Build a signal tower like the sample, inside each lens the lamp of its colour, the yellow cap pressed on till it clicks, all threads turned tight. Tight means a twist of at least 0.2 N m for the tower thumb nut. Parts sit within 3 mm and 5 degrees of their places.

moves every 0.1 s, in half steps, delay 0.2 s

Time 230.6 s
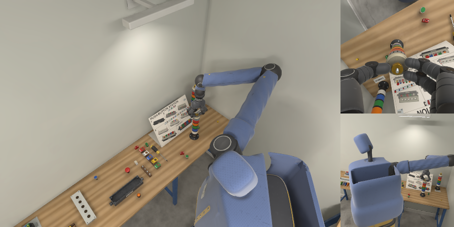C548 R552822532500600500402500478027t500475658i515524660m485524660e645693498

R500498496500404500500e487490506
R500498496500404500500
R500496498502404500500e490488503
R500496498502402500500
R500498498500402500500e488488503
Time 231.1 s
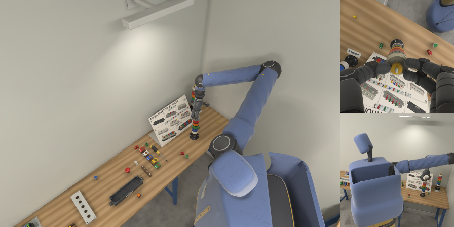C548 R552822532500600500467500406027t500475658i515524660m485524660e643688498

R500498498500404500500
R500496498502404500500e490488503
R500496496502404500500
R500498496502402500500
R502498498500402500500e486488504
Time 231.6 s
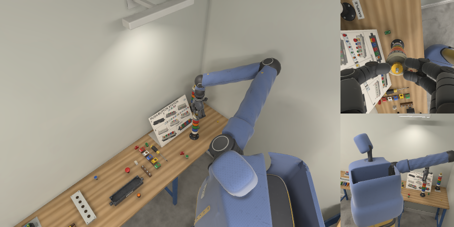C548 R552822532500600500547500412027t500475658i515524660m485524660e641684498

R500496498500404500500t500503500i500498500m500498500
R500498498502404500500t500505500i500495500m500495500e486488504
R502498496502402500500
R502496496500402500500t500499500i500495500m500495500e490486501
R502496498500402500500i500495500m500495500
